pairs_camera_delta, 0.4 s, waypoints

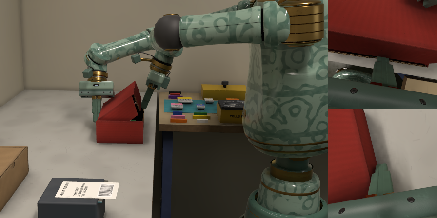R -220 31 1550, 0 99 -16, -100 0 -1, 0. L -63 -15 1539, -39 89 24, 1 -25 97, 0. Base. Camera 1260, 2 -97 -25

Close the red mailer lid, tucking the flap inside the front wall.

R: position x=+1 y=+20 z=+5 rotation rx=-1.0 ry=+0.1 rz=+1.6 | L: position x=+13 y=-2 z=-1 rotation rx=-0.1 ry=-0.1 rz=+0.4 grip=+1 | base forward=+0 left=+0 turn_left=+0.0
